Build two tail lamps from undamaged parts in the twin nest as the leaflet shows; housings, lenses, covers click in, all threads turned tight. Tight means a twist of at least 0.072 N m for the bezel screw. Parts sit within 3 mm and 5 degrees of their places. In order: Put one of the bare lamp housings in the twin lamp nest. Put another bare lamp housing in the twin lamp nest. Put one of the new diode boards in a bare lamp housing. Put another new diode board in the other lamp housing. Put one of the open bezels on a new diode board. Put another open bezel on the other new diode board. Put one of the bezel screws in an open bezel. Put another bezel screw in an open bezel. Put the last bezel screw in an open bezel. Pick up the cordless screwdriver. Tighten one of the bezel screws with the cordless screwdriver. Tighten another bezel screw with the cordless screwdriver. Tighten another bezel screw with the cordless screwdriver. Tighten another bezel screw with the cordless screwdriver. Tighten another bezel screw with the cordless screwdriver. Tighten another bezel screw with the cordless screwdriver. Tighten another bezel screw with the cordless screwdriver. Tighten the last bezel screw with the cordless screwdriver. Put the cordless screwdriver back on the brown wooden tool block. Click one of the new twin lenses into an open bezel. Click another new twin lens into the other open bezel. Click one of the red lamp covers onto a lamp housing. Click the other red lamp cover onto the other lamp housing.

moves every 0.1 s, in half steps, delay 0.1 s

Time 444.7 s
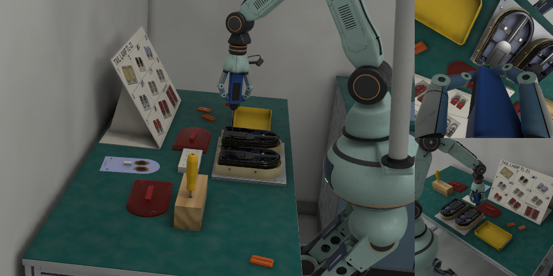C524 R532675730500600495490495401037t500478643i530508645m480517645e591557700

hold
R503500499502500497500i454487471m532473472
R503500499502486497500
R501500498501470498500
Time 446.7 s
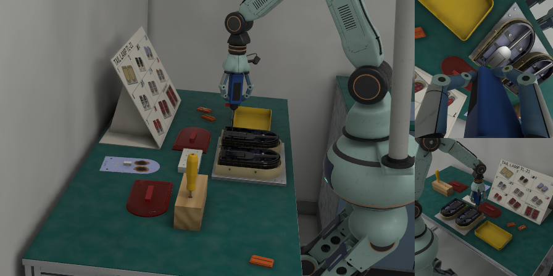C524 R533675730502600496511496401037t500478643i528511645m477513645e591557700

R500496500
hold
hold
hold
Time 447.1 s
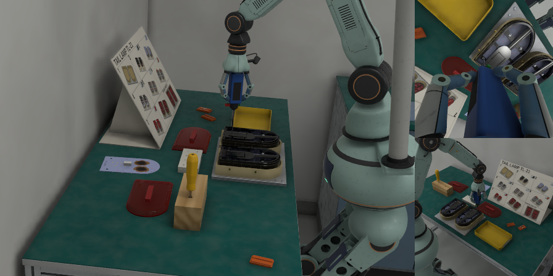C524 R533675730502600496511496401037t500478643i528511645m477513645e591557700

R500490500
R503478499
R516466498500504500500
R534462496500508500500
R557470489500512500500
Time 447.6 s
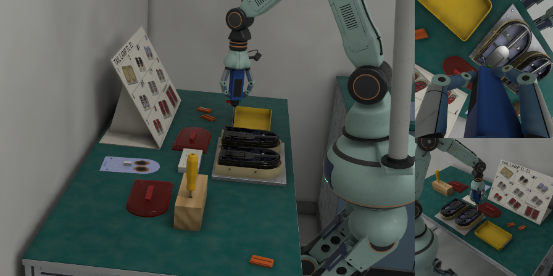C524 R535670729501600496509496401037t500478643i528511645m477513645e596554698

R574480486500516500500
R581490486500518500500
R578498487498518499500
R567506489498516499500
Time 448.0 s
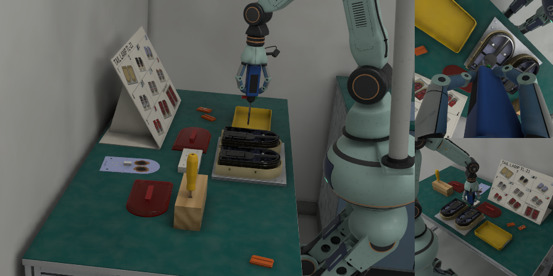C524 R551667727500600496497496400037t500478643i528511645m477514645e609549692

R552512491499512497500
R528514494501506498500
R510512499i459480471m539481472
R503508499
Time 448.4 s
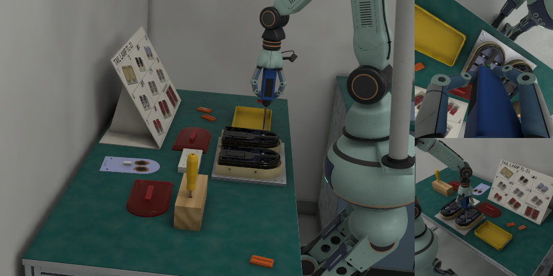C524 R560669725500600496490496401037t500478643i528511645m477514645e612548690

hold
R500500500
R500498500500502500500
hold
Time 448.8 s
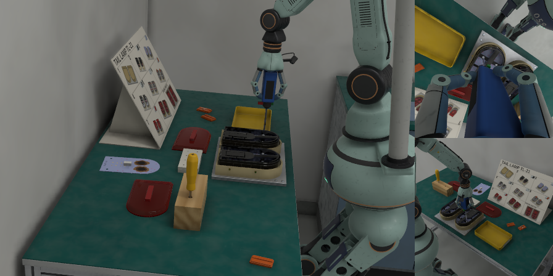C524 R560670725501600496490496401037t500478643i529510645m478514645e612548691

R500498500
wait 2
R499502502
R499508502
R499512502
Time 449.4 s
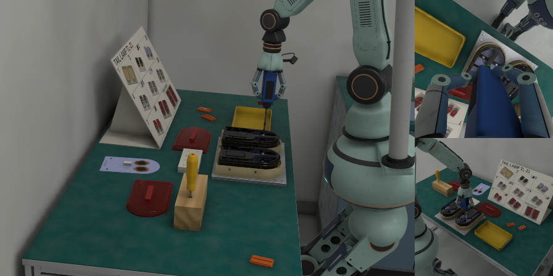C524 R560671725501600496489496401037t500478643i529510645m478514645e611549691

R500512500
R500508500497500501500i457481471m538479472
R500508500
R500514500500500500500
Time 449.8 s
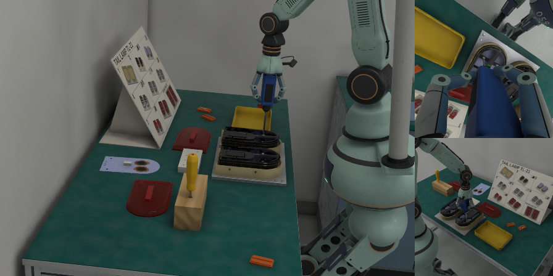C524 R560673725500600495489495401037t500478643i528510645m478514645e609549693

R500518500
R501516498
Rm536478472
hold
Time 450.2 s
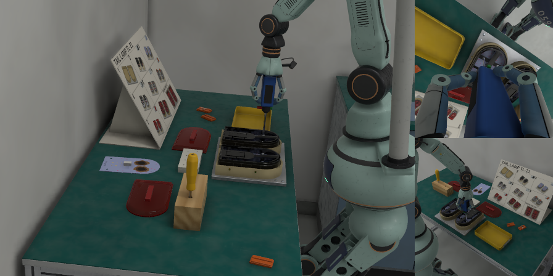C524 R560675725500600495489495401037t500478643i528511645m478514645e608549693

R500516500
hold
hold
hold
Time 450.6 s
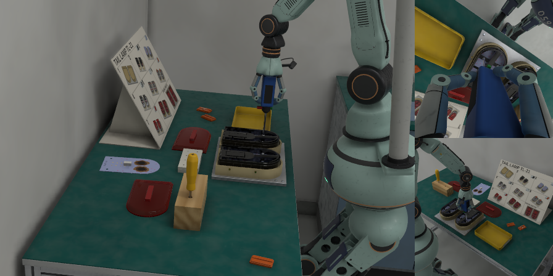C524 R560675725501600495489495401036t500478643i528511645m477514644e608549693

hold
R501516498
hold
hold
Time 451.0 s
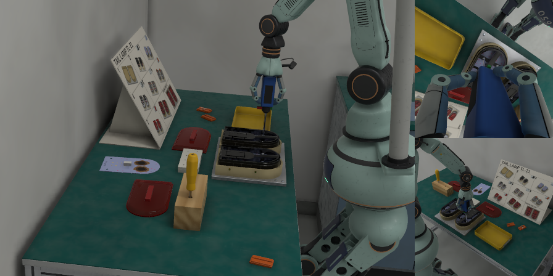C524 R560675725500600495489495401036t500478643i528511645m477514644e608549693

hold
R501516498
hold
hold
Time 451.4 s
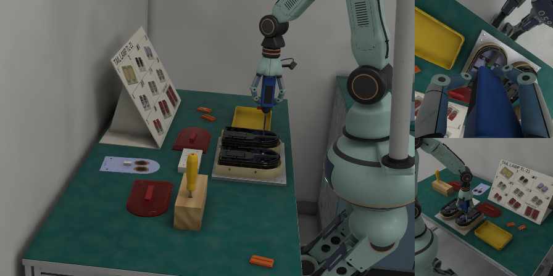C524 R560675725500600495489495401036t500478643i528511645m477514644e608549693

R500516500
hold
hold
R501516498
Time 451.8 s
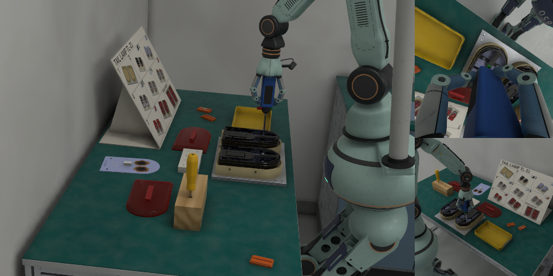C524 R560675725500600495489495401036t500478643i528511645m477514644e608550693

hold
hold
hold
R499516497
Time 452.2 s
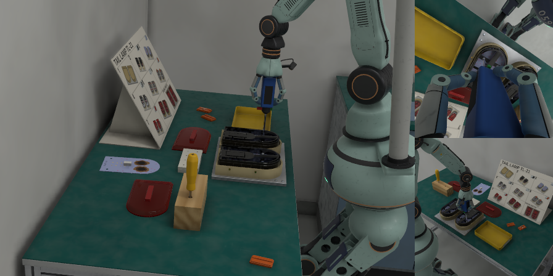C524 R560676725500600495489495401036t500478643i528511645m477514644e608550693

hold
R501510498
R501504498
R500502500
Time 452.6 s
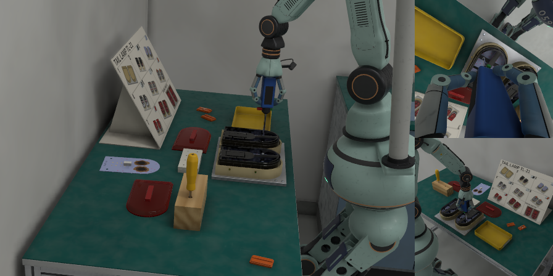C524 R560675725500600495490495401036t500478643i530509645m479515644e608549693

R500500500
hold
hold
hold
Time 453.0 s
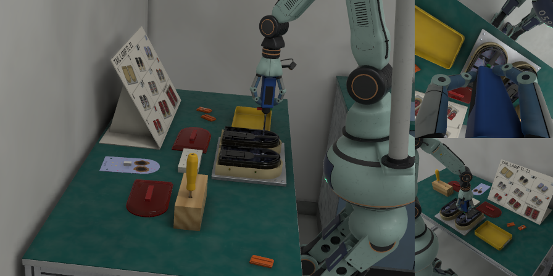C524 R560675725500600495490495401036t500478643i530509645m479515644e608549693

R503504499i456484471
R503508499
hold
R500508500
R500504500
R500500500m534476473
R501498498
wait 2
R500500500500490500500
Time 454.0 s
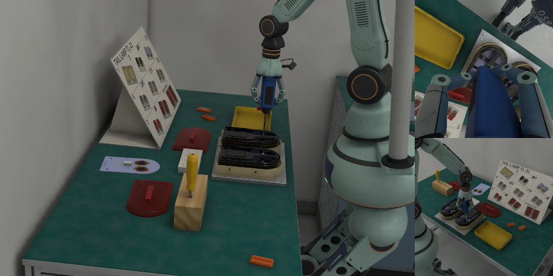C524 R560675725500600495490495401037t500478643i529509645m479515644e608549693

R500500500500478500500
R500500500500478500500
R498500499500482500500
R498498499500488500500
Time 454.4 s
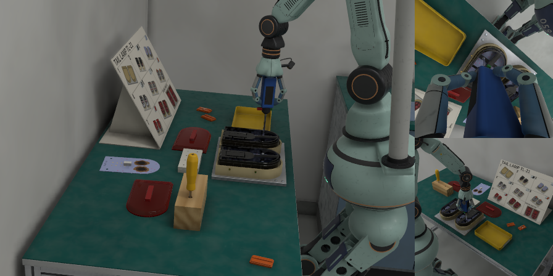C524 R560675725501600495503495400036t500478643i528511645m477513645e608549693

R500498500500494500500m538479472
R500498500500496500500
R500496500i459480471m538480472
R500496500500498500500
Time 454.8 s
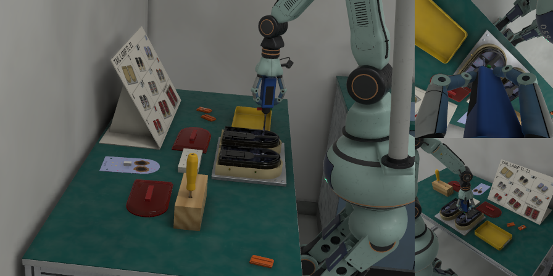C524 R560675725502600495509495400036t500478643i528511645m477513645e608549693

R500496500500498500500
hold
hold
hold
R500490500
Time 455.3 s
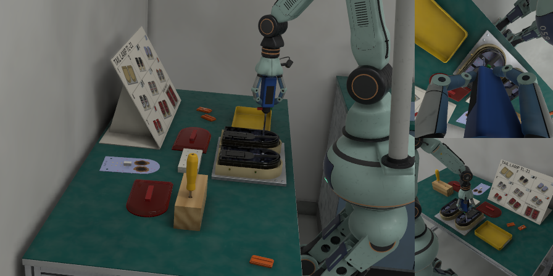C524 R560675725502600495510495401036t500478643i528510645m477513645e608549693

R501478498
R500466488500504500500
R498458475500510500500i459480471m538480471
R494468458500516500500
